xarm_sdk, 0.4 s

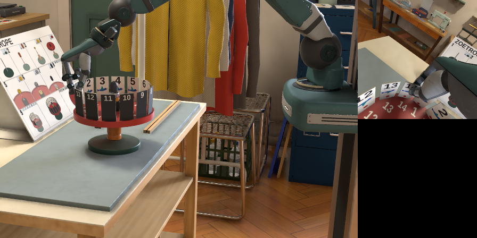R 717 202 170, 2 25 -97, 100 -6 0, 0, tips 15 39 125, 17 53 126, 7 44 68. Camera 363 1689 541, 5 -96 -28, -100 -6 2
arm.set_servo_cartesian([716.8, 202.4, 170.3, 180.0, -14.6, 86.4])
arm.set_gripper_position(0)
arm.move_thumb(14.8, 38.5, 124.7)
arm.move_index(16.6, 53.0, 126.1)
arm.move_middle(6.6, 44.2, 68.2)

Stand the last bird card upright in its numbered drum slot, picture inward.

arm.set_servo_cartesian([716.8, 202.5, 170.8, 179.9, -14.6, 86.3])
arm.set_gripper_position(85)
arm.move_thumb(15.6, 29.9, 123.8)
arm.move_index(14.6, 66.3, 125.8)
arm.move_middle(6.6, 43.7, 71.7)
